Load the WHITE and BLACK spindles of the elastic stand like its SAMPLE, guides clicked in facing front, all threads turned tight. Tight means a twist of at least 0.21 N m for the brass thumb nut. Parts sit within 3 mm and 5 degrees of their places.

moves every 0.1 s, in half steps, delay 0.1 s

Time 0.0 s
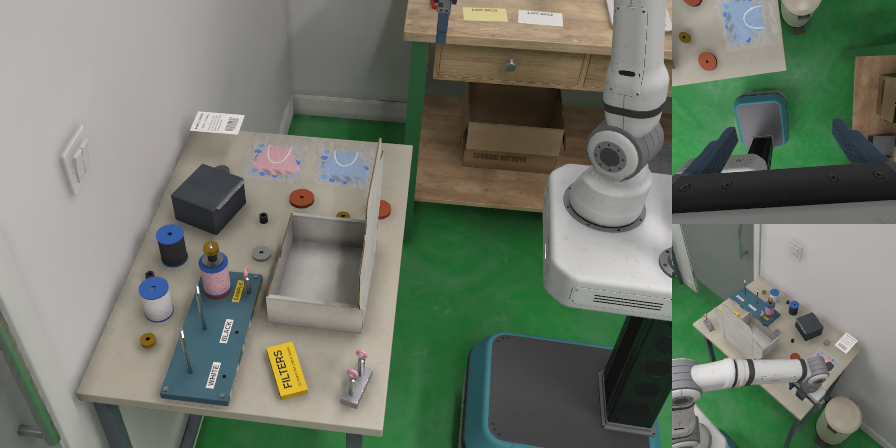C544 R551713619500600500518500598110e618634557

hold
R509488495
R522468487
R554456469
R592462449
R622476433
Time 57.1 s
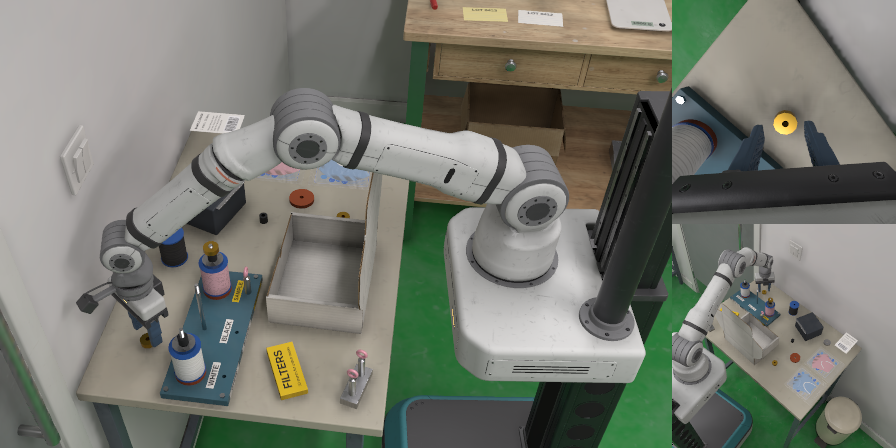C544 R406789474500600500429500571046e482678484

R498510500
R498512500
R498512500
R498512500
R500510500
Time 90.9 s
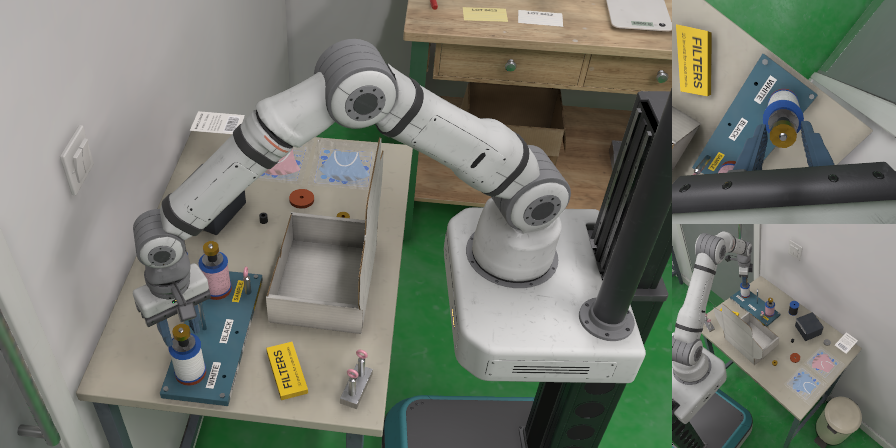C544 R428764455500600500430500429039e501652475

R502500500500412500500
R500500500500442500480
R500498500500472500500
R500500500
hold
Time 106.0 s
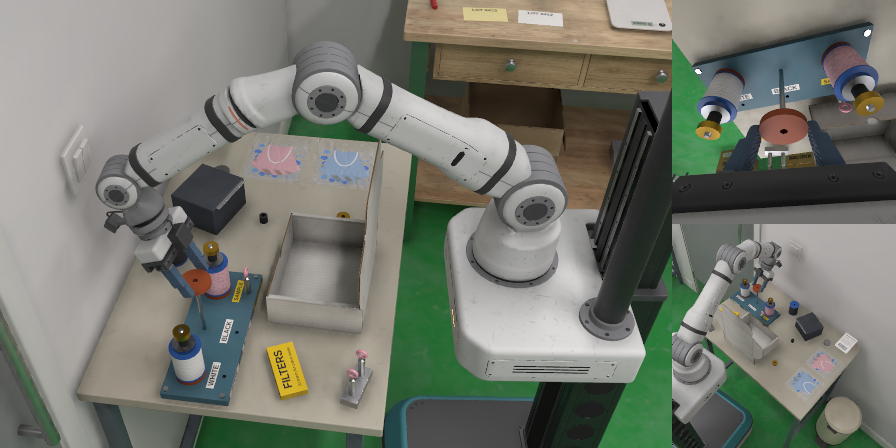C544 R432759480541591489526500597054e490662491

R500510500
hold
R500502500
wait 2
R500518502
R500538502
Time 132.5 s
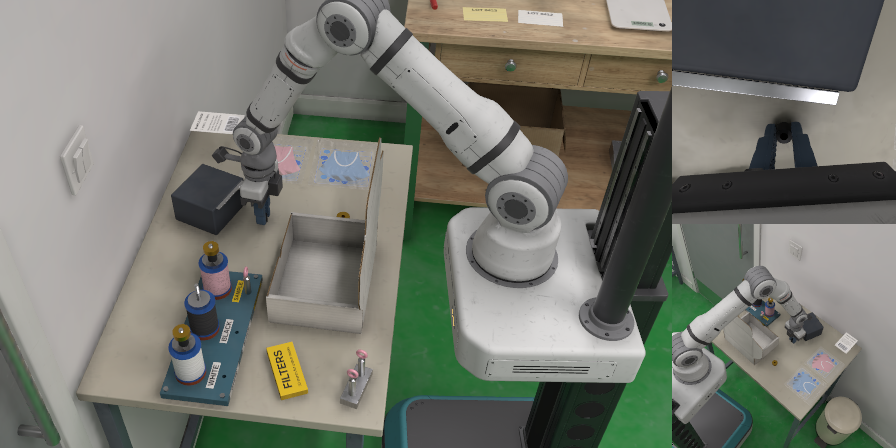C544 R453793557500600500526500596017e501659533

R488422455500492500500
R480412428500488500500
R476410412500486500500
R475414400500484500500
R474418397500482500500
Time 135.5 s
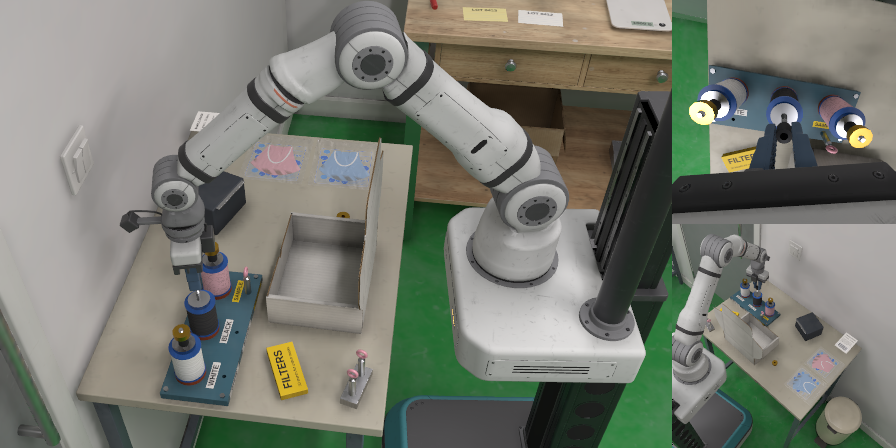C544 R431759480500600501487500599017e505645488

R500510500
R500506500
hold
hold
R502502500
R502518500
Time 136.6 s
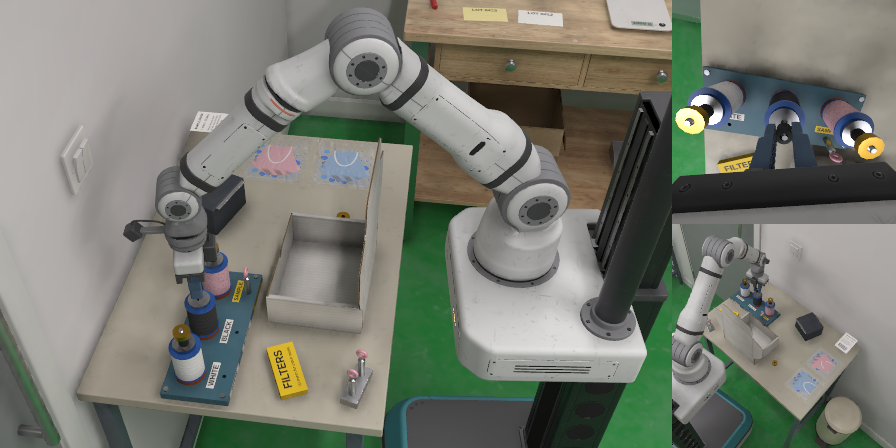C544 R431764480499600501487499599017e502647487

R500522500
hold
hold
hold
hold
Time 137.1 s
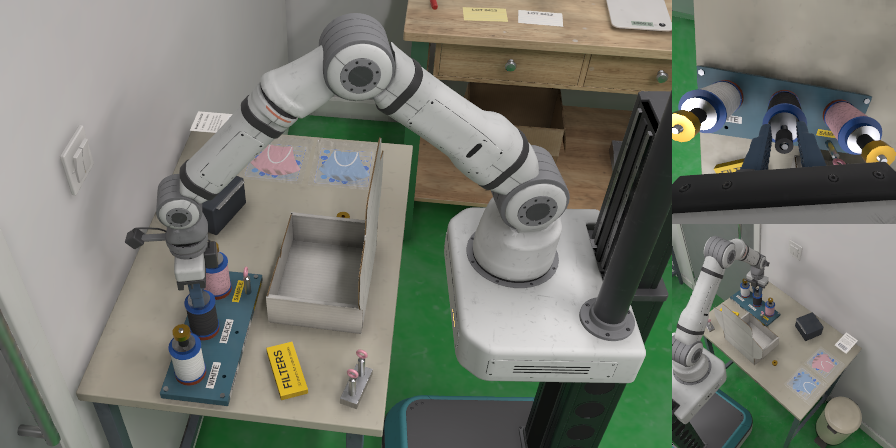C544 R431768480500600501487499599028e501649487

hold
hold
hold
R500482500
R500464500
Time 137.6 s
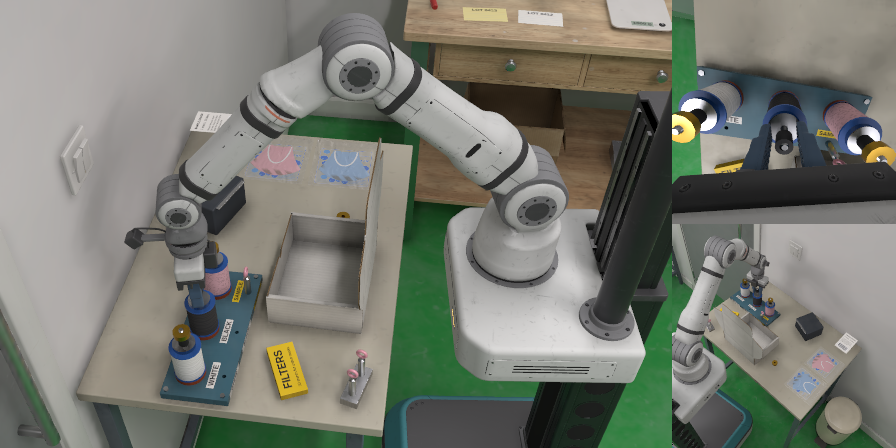C544 R431768480500600501487500599028e501649487

R500446502
R505442507500498500518
R520444532500496500500
R540454561500494500500
R560466589498490500500
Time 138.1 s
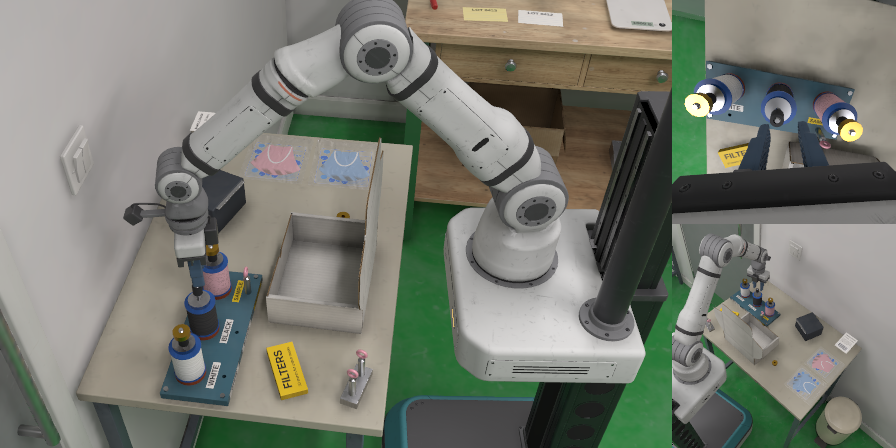C544 R433755484500600501486499599036e507643489

R571480606498486500500
R576492613500482500500
R578502613502482500500
R579508610502480498500
R581516608500480498500
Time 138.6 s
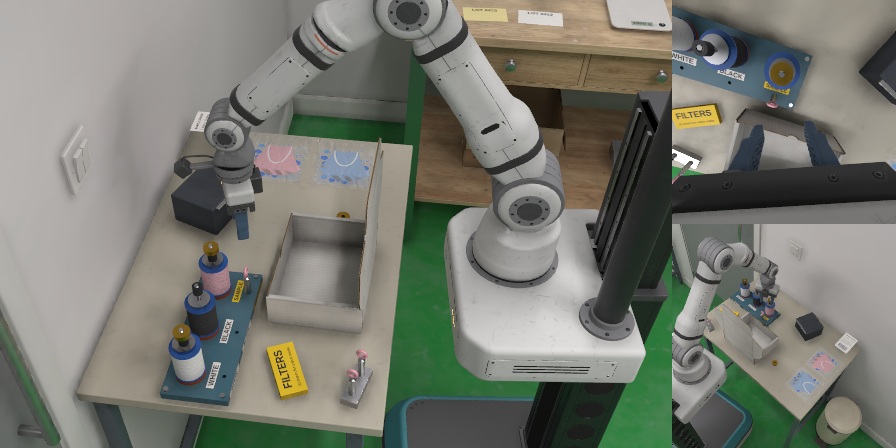C544 R451752511499600500472500596046e520633501

R581522606500480500500
R584528604502480500500
R586534599502478500500
R587542593500478500500
R588552587500480500500
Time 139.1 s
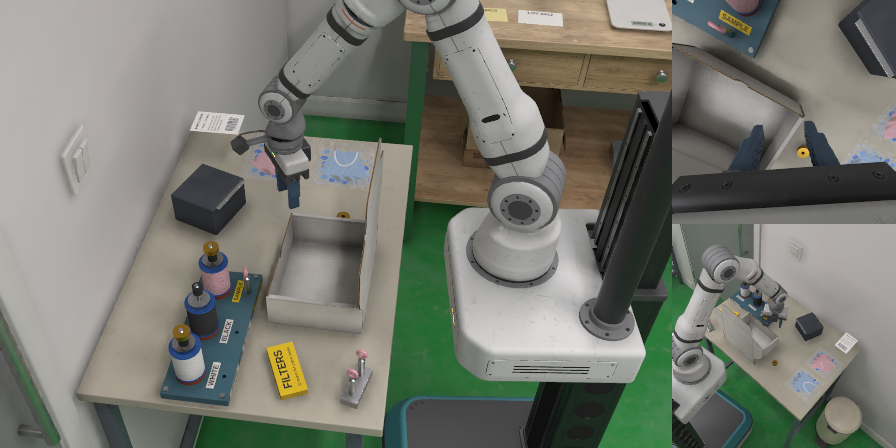C544 R474760540499600499454500589046e529630516

R590560581502482500500
R588572569502482500500
R580582556502484498500
R564586538502488498500
R543580520502492500500
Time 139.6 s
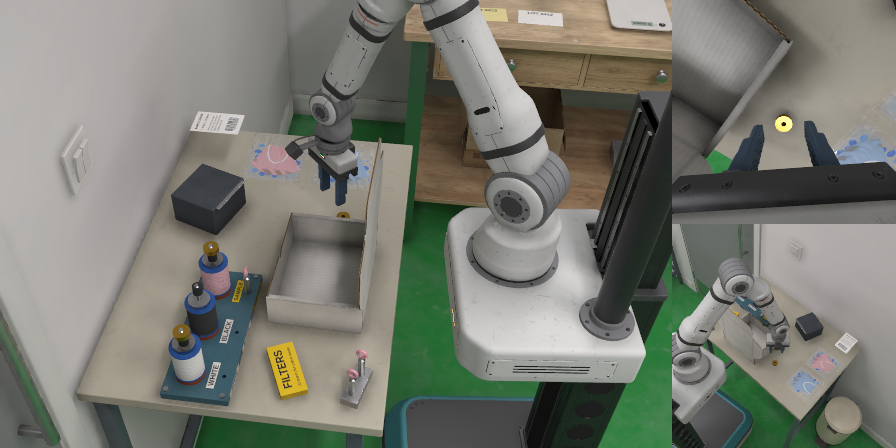C544 R493777556500600500442500581046e528634529

R523562507500494500500
R510542503
R502520502
hold
hold
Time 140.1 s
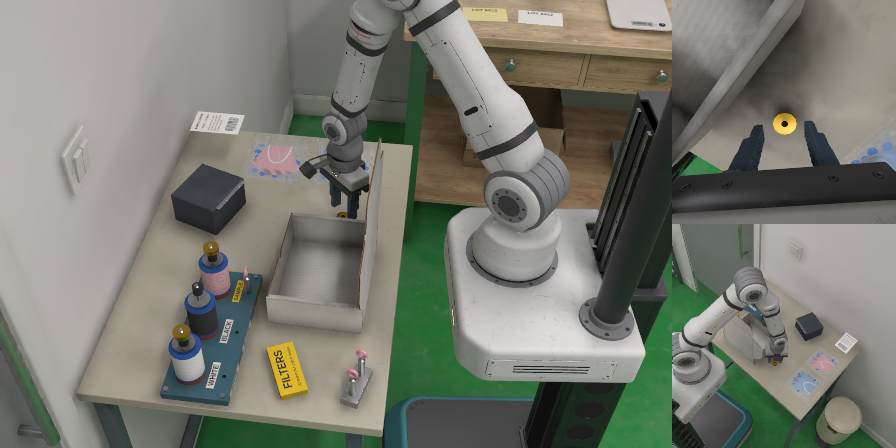C544 R497789558500600500439500579046e522643538

R500500498
R500506500
R498510500
R498512500
R498512500
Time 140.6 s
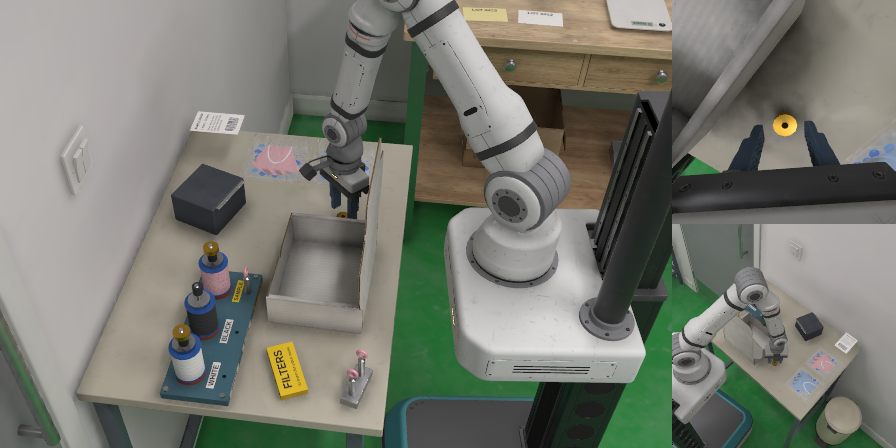C544 R497790558500600500439500579046e522643538

R498512500
R498510500
R500510500
R500512500
R500512500
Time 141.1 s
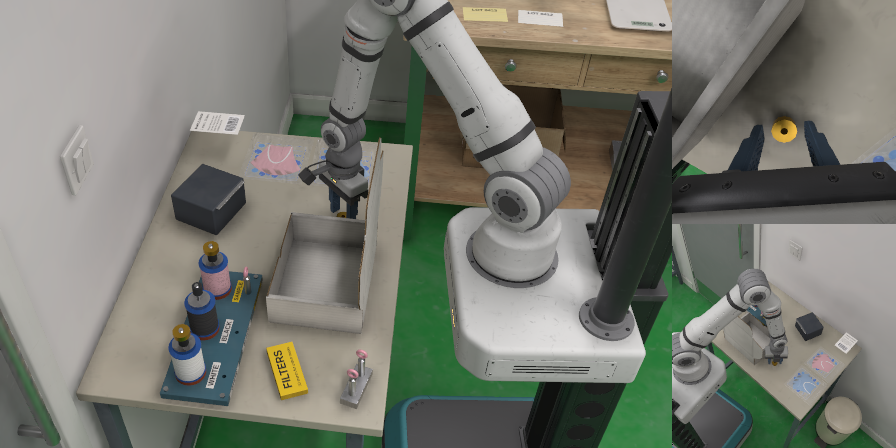C544 R497793557500600500439500579046e520646540

R500512500
hold
hold
R500500500
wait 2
R500500500502500500473
hold
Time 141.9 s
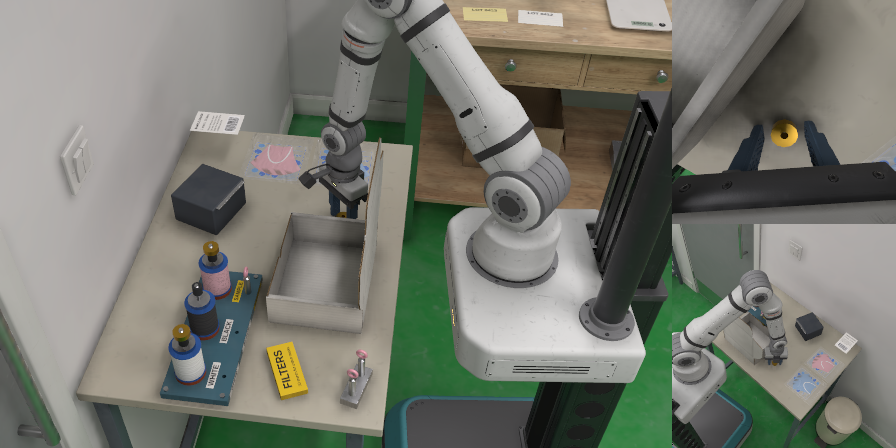C544 R497795557500600500439500579046e518647541

hold
hold
hold
hold
R500492500
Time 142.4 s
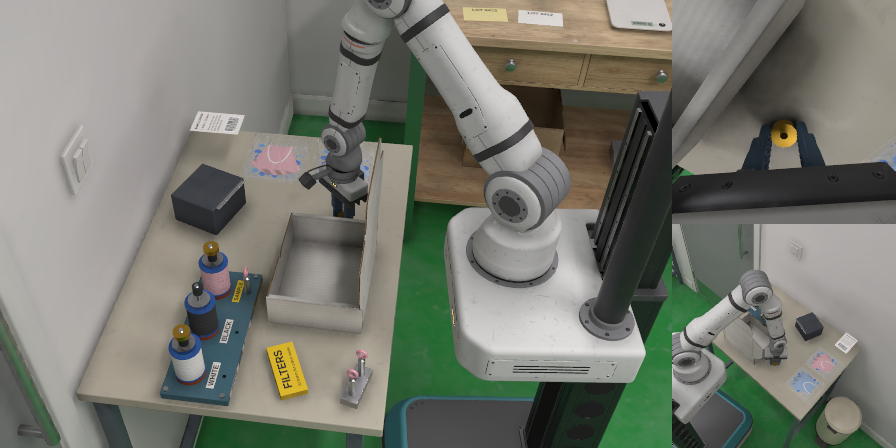C544 R497795558500600501439500579027e518647541

R498474500
R492448497500496500490
R478420489500490500500
R463400477500482500500
R444396461500476500500
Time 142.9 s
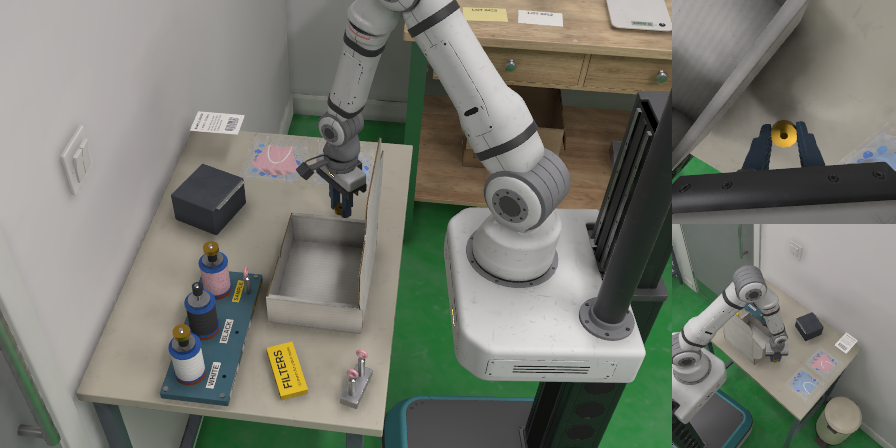C544 R495786557500600501437500578027e523641535

R432404445498474500500
R424420431498470500500
R421434420498468500500
R420448412500466500500
R419458406500466500500
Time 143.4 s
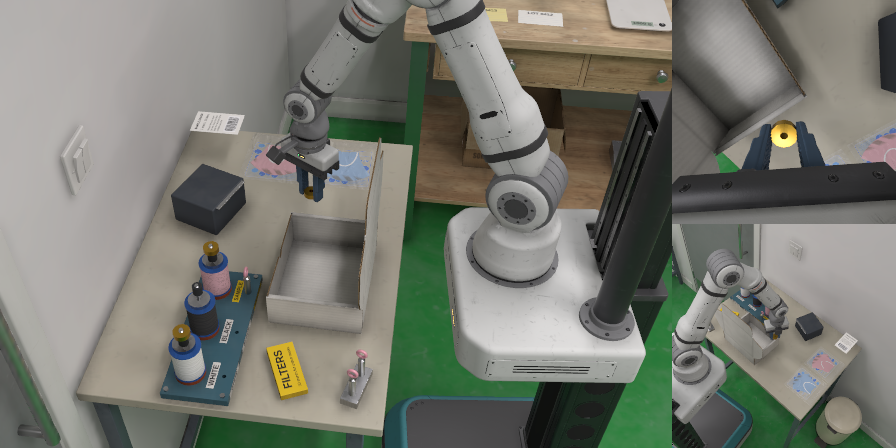C544 R479763542500600501420500560027e529630517

R420468402498464500500
R420476400498464500500
R420480398498464502500
R421484395498466502500
R421484395498468500500
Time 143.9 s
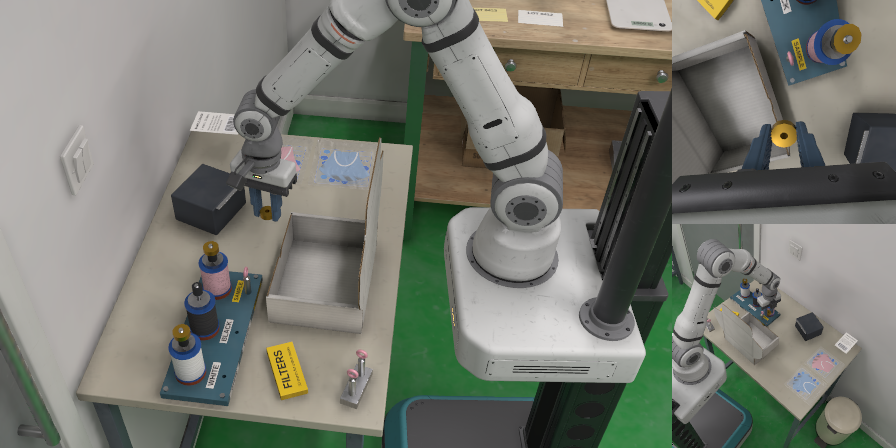C544 R459755516500600501406500533027e524631504

R421486395500470500500
R421488394500472500500
R426492399500476500500
R436494412498480500500
R448496430498486502500
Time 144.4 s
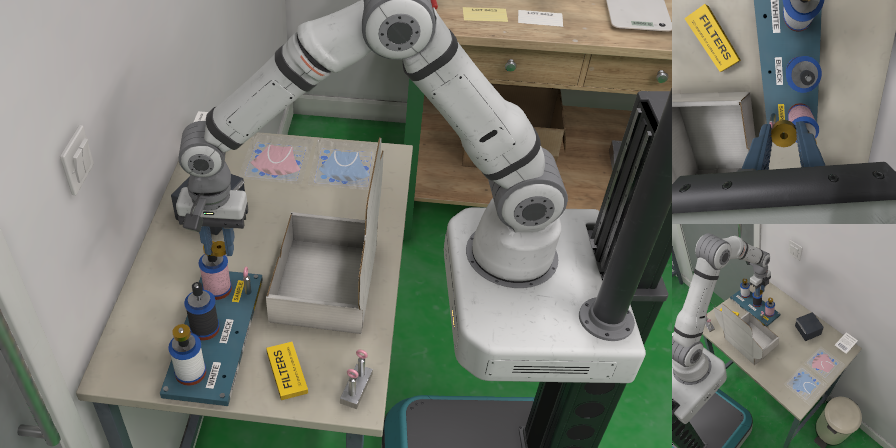C544 R440751489500600501400500508027e514637492

R463498452498492502500
R478502471
R490502487500498500500
hold
hold
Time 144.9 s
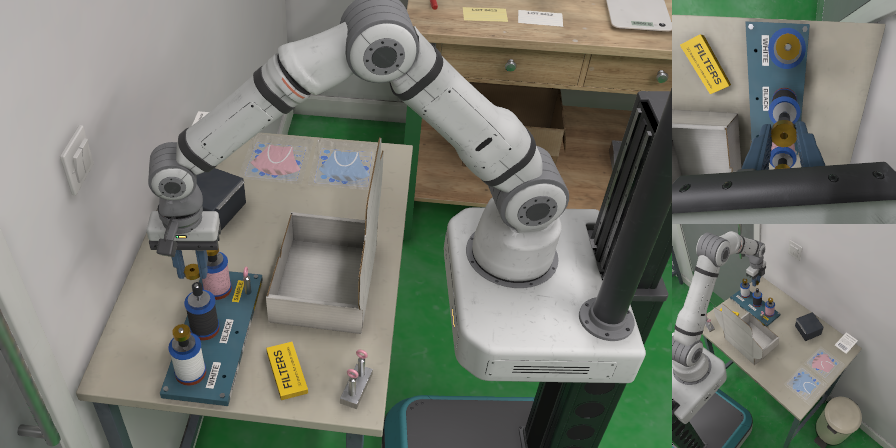C544 R431751477500600500400500501027e508642487

hold
hold
R501516508
R502530514
R502536512
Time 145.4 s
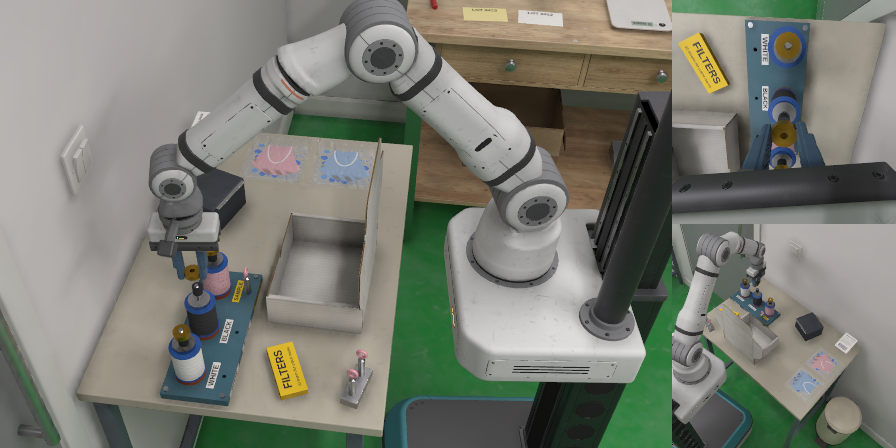C544 R431753478500600500400500500027e508642487

R499530506
R500522502
R500514500
R500508500
R502508500
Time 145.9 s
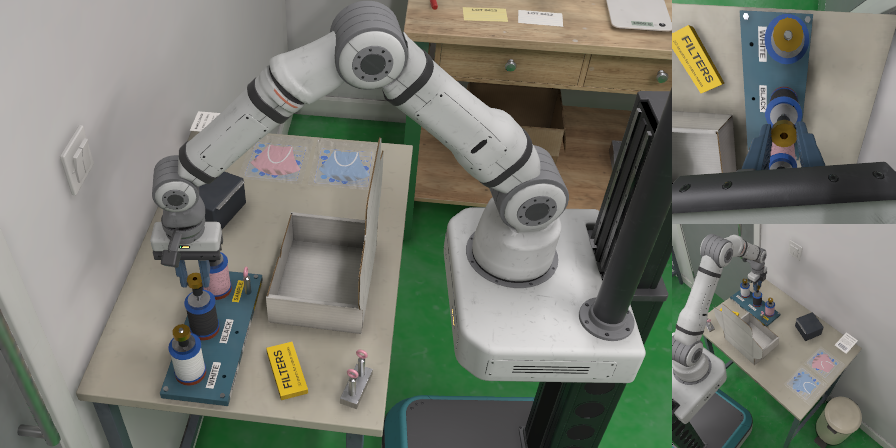C544 R431759480500600500400500500027e505645488

R502510500
R500512500
hold
R500502500
hold
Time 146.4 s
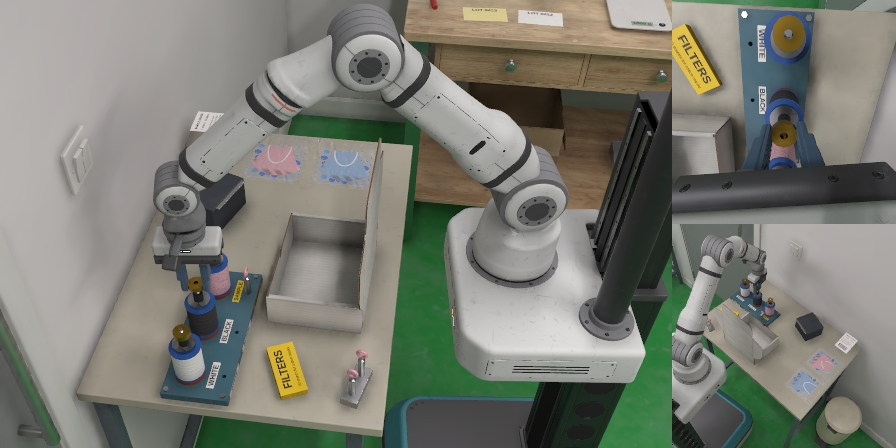C544 R431761479500600500400500500027e504646488

hold
R500502500
R500508500
R500510500
R500510500500506500500
R502506500500530500500
R500502498500562500500
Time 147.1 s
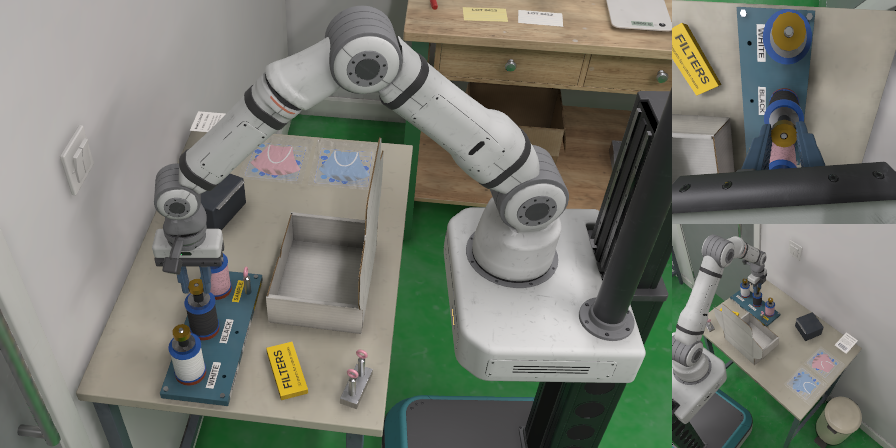C544 R431763480500600500400500502027e503646488

R500502498500592500500
R500502498500610500500
R500502498500620500500
R500502498500622500500
R500502500500622500500
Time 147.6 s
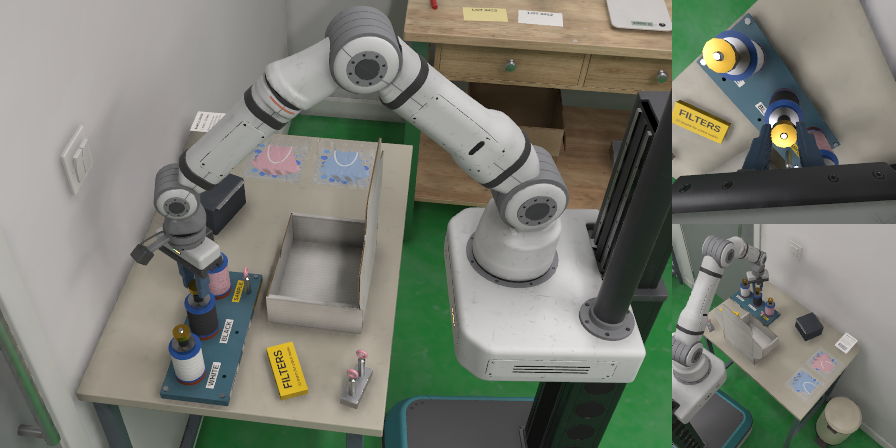C544 R431763480500600500429500571027e503647488

R500502500500622500500
R500502500502622500500
R500504500502622500500
R500504500502622500500
R500504500502622500500
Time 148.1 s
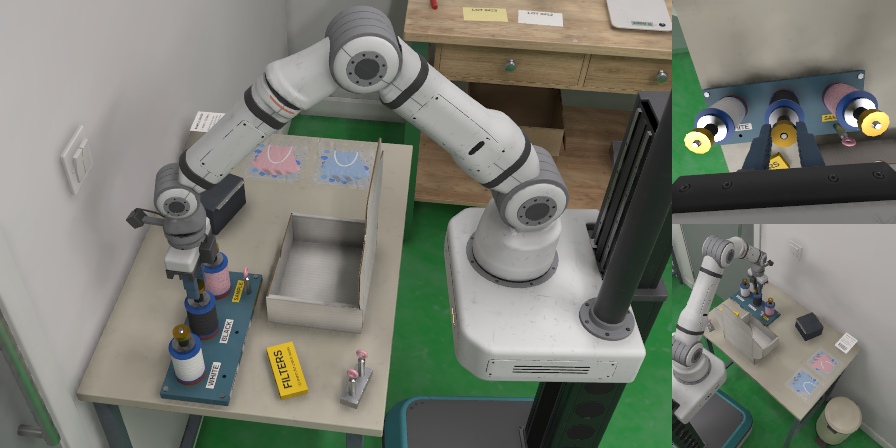C544 R431763480500600500527500596027e503647488

R500504500502622500500
R500504500502622500500
R500504500502622500500
R500504500502622500500
R500504500500622500500
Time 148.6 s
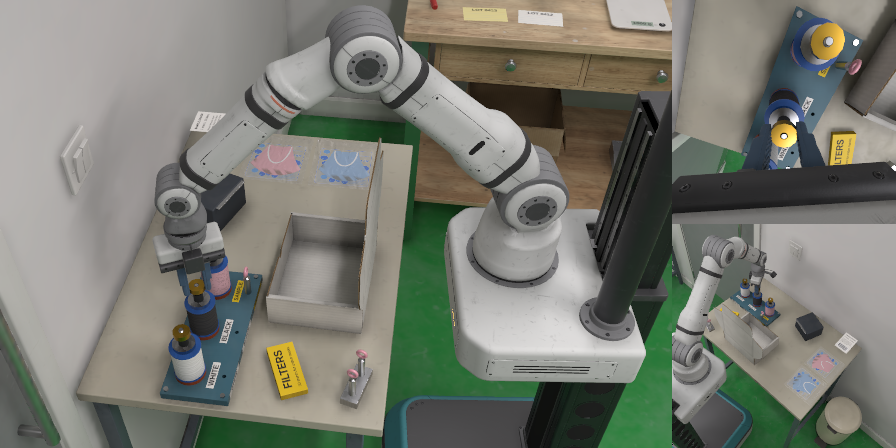C544 R431763480500600500597500524027e503646488

R500504500500622500500
R500504500500622500500
R500504500500618500500
R500502500500602500500
R500502500500578500500
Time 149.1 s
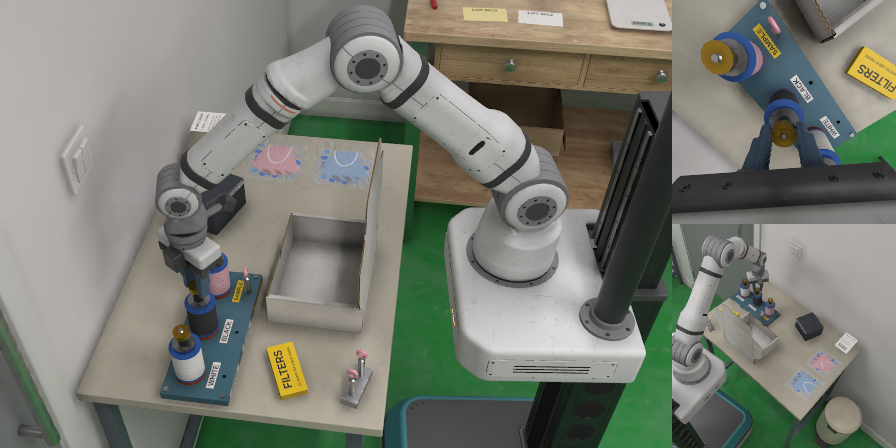C544 R431763480499600500569500428027e503646488

R500502500500544500500
hold
hold
hold
R500504500500500500512
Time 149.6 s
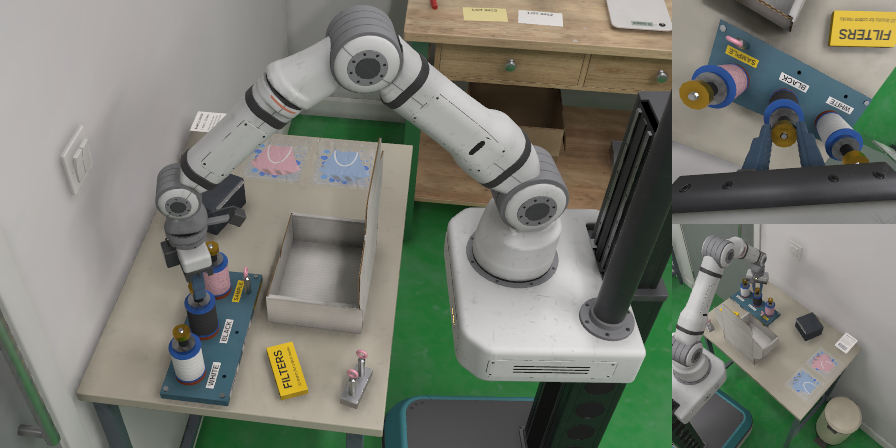C544 R431763480499600500540500408027e503646488

hold
hold
hold
R500498500500484500500
R500498500500456500500
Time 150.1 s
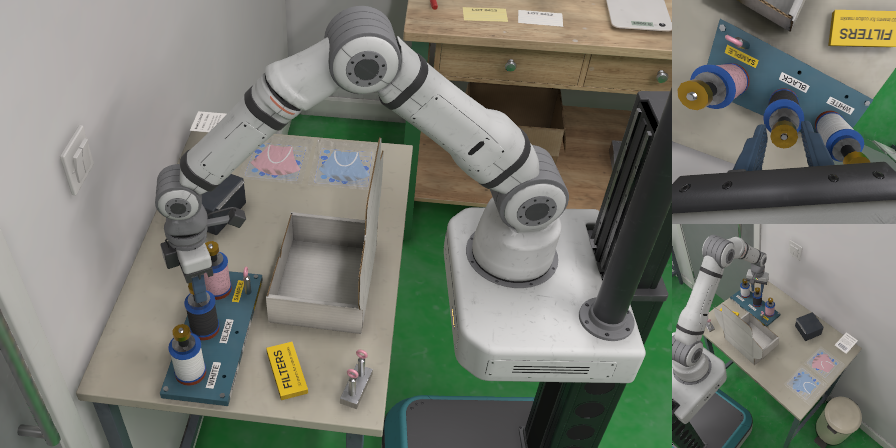C544 R431764480499600500540500408039e503647488

R500500498500424500500
R500500498500400500500
R500500500500386500500
R500498502500382500500
R502500502500382500500
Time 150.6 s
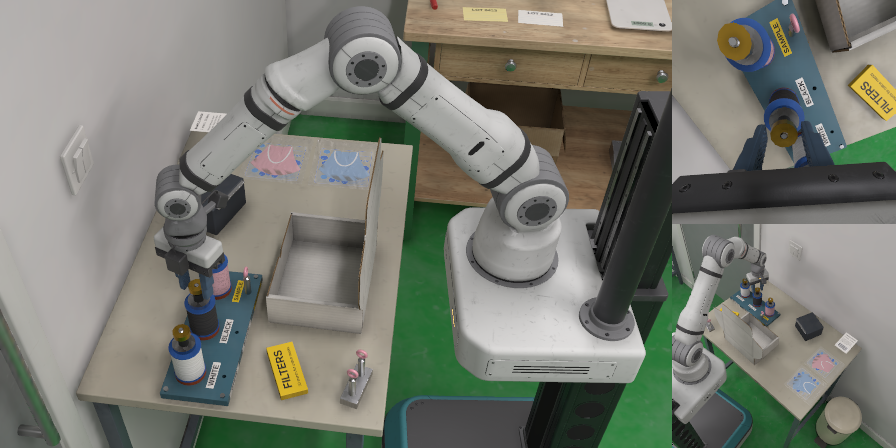C544 R431764480500600500593500462039e503647488

R502498500500382500500
R500500498500380500500
R500500500500380500500
R500500500500380498500
R500498500500382498500
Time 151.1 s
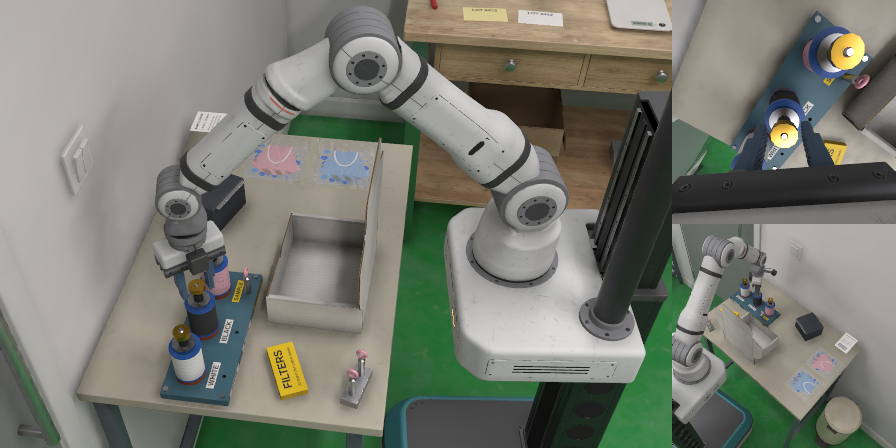C544 R431764480500600500573500569039e503647488

R500500500500382500500
R500500500500380500500
R500500500500380500500
R500500500500380500500
R500500500500382500500
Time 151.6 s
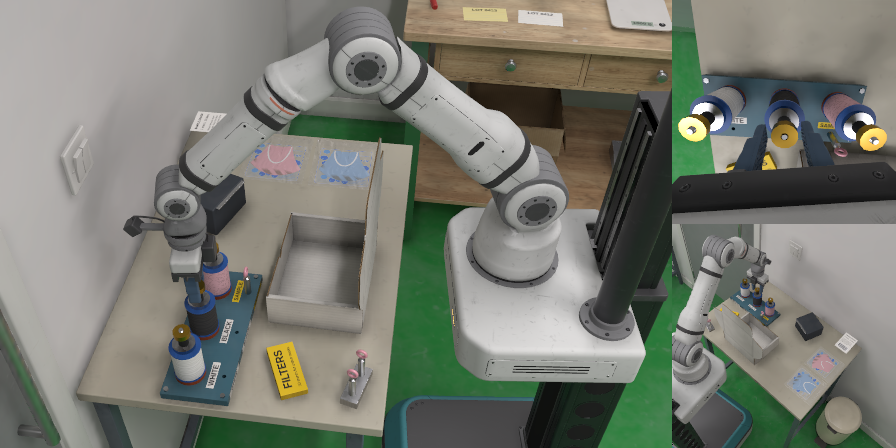C544 R431764480500600500488500599039e503647488

R502498500500382500500
R502498500500380500500
R500500500500380500500
R500500500500382500500
R500500500500382498500
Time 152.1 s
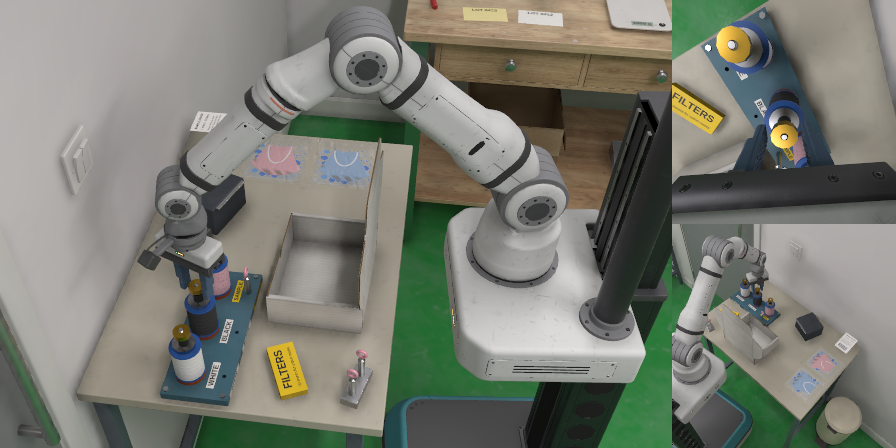C544 R431764480499600500408499540039e503647488

R500500500500380498500
R500500500500380500500
R500500502498382500500
R502498502498382500500
R500498500500392500500
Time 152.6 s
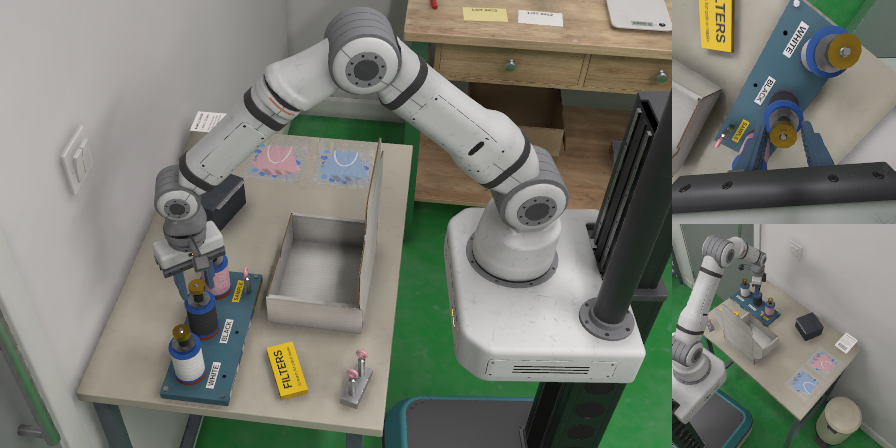C544 R431764480500600500419500441039e503647488

R500500498500412500500
R500500498500440500480
hold
R500498502500492500500
hold
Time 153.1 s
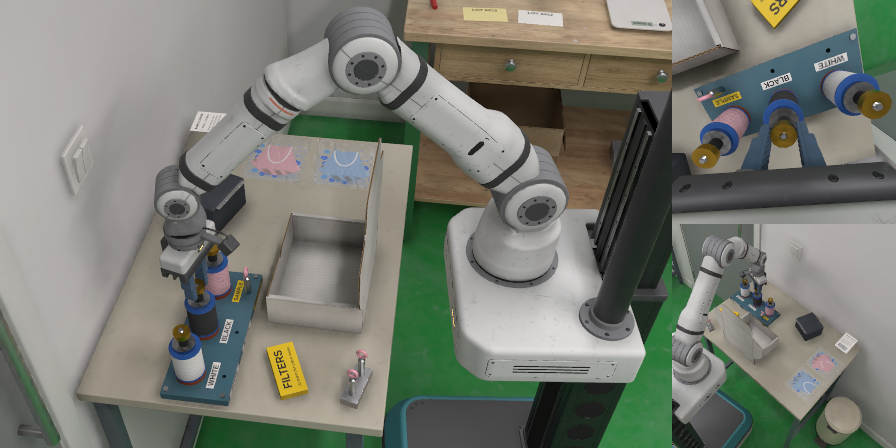C544 R431764480500600500463500407027e503647488

hold
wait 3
R500500500500530500500
R500500500500564500500
R500500500500594500500
R500500500500608500500
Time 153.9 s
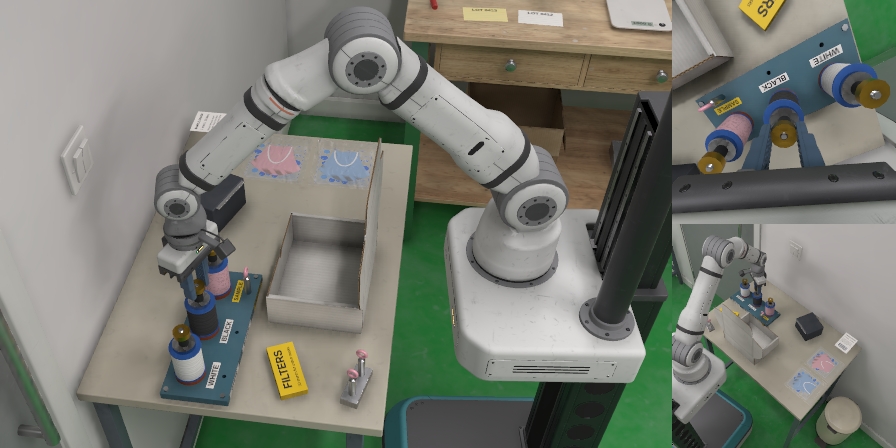C544 R431764480500600500445500417027e503647488

R500500500500616500500
R500500500502618500500
R500500500502620500500
R500500500502620500500
R500500500500620500500
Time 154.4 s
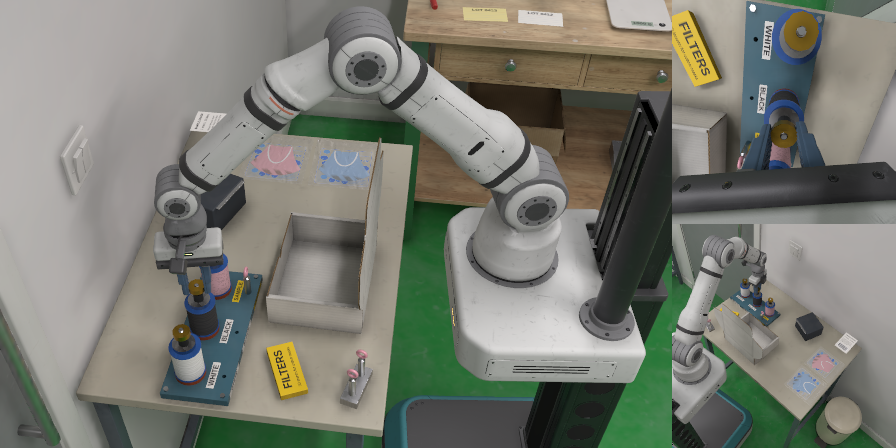C544 R431764480500600500400500501027e503647488

R500500500502620500500
R500500500502620500500
R500500500500620500500
R500500500500618500500
R500500500502618500500
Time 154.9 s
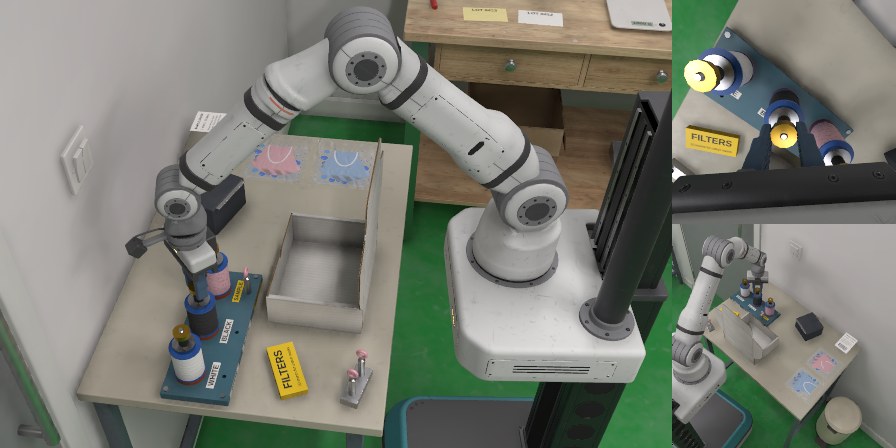C544 R431764480500600500451500587027e503647488

R500500500502620500500
R500500500502620500500
R500500500502620500500
R500500500502620500500
R500500500502620500500
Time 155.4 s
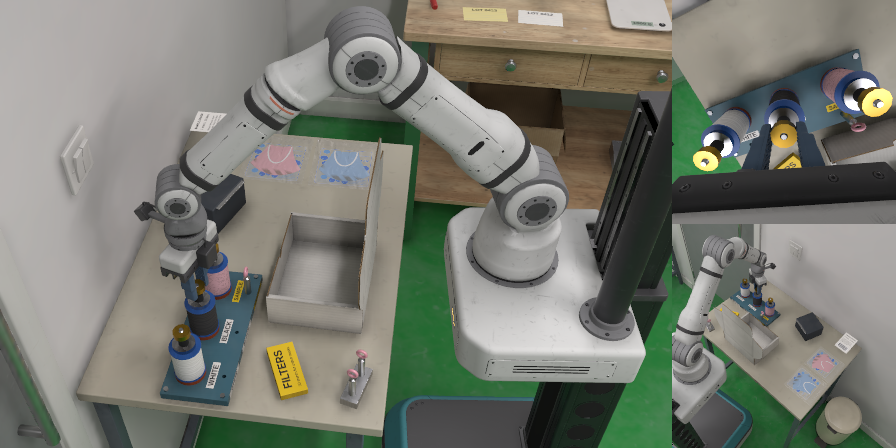C544 R431764480500600500559501581027e503647488

R500500500502618500500
R500500500502618500500
R500500500502620500500
R500500500500620500500
R500500500500620500500
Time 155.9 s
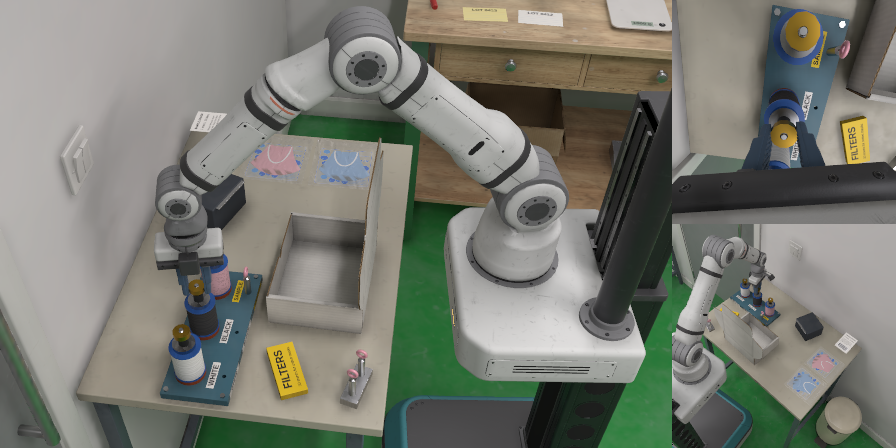C544 R431764480499600500600501501027e503647488

R500500500500620500500
R500500500500616500500
R500500500500598500500
R500500500500576500500
R500500500500544500500
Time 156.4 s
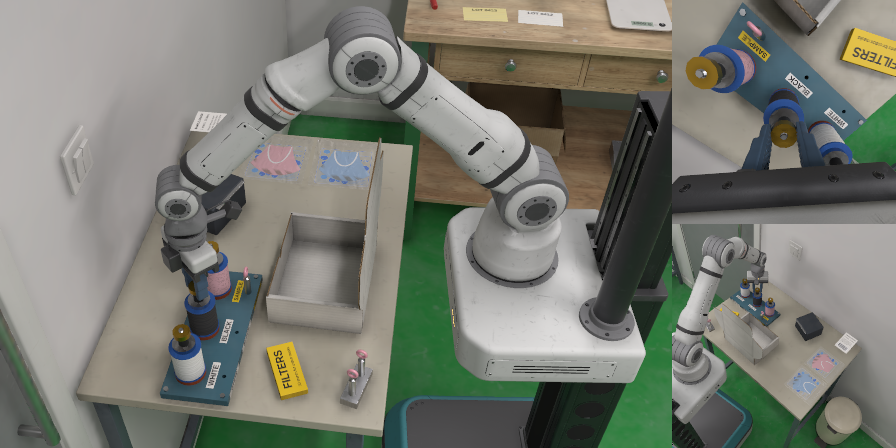C544 R431764480499600500555500417027e503647488

hold
hold
hold
R500500500500500500512
hold
hold
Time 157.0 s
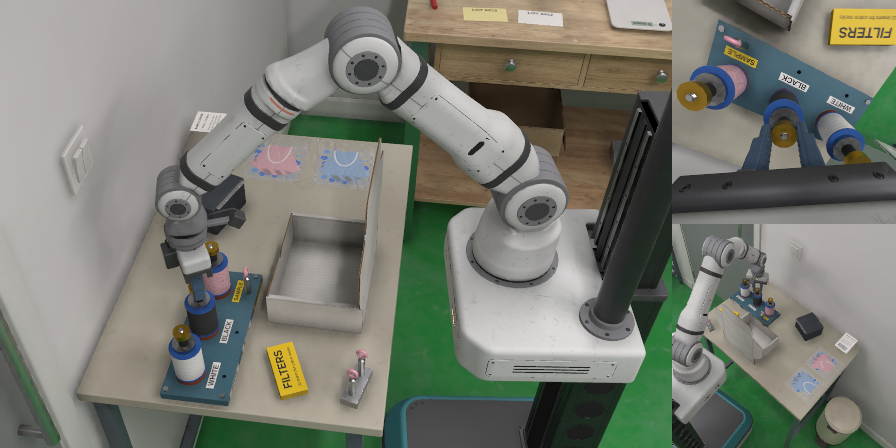C544 R431764480499600500538500408027e503647488

hold
hold
hold
R500500500500484500500
R500500500500454500500
R500498500500422500500
